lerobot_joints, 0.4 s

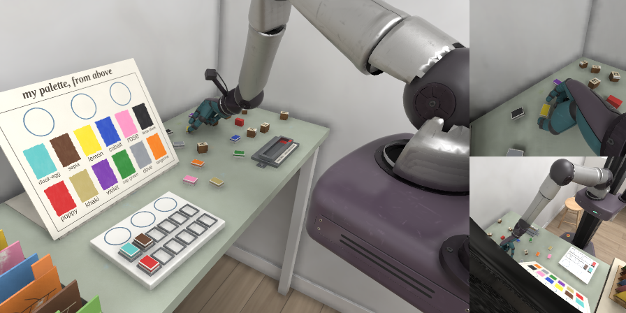R joints 5 71 -16 81 -37 -33 94, 725 -97 29, 43 52 -74, 77 -64 0, 24, tips 15 19 124, 15 74 126, 6 43 74, -10 40 66, -21 39 60. Torso joints 737. Base. Camera -51 503 496, 60 -62 -50, -69 -72 6
{"j1.pos": 5.5, "j2.pos": 70.5, "j3.pos": -15.8, "j4.pos": 81.2, "j5.pos": -37.0, "j6.pos": -32.9, "j7.pos": 93.6, "grip.pos": 25, "thumb_x.pos": 14.8, "thumb_y.pos": 19.3, "thumb_z.pos": 124.2, "index_x.pos": 14.6, "index_y.pos": 74.1, "index_z.pos": 125.7, "middle_x.pos": 6.4, "middle_y.pos": 43.4, "middle_z.pos": 73.8, "ring_x.pos": -9.8, "ring_y.pos": 40.4, "ring_z.pos": 66.0, "little_x.pos": -20.9, "little_y.pos": 38.8, "little_z.pos": 59.7, "t1.pos": 737.4, "forward.pos": 0.0, "left.pos": 0.0, "turn_left.pos": 0.0}

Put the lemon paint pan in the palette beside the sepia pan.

{"j1.pos": 5.7, "j2.pos": 72.7, "j3.pos": -15.6, "j4.pos": 79.3, "j5.pos": -36.1, "j6.pos": -33.0, "j7.pos": 93.0, "grip.pos": 16, "thumb_x.pos": 15.0, "thumb_y.pos": 25.4, "thumb_z.pos": 124.2, "index_x.pos": 15.0, "index_y.pos": 68.7, "index_z.pos": 125.6, "middle_x.pos": 6.4, "middle_y.pos": 43.4, "middle_z.pos": 74.7, "ring_x.pos": -9.8, "ring_y.pos": 39.9, "ring_z.pos": 66.4, "little_x.pos": -21.0, "little_y.pos": 39.8, "little_z.pos": 59.6, "t1.pos": 737.4, "forward.pos": 0.0, "left.pos": 0.0, "turn_left.pos": 0.0}
